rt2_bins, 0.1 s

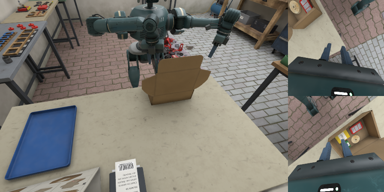R 456 -75 184, -4 13 -99, 37 92 10, 33. L 443 286 181, 3 -17 -98, -72 68 -14, 32. Base. Camera 1097 -268 618, -67 15 -73, 21 98 1

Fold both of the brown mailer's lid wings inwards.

0 133 113 132 134 134 110 179 139 119 135 118 137 146 177 128 128 128
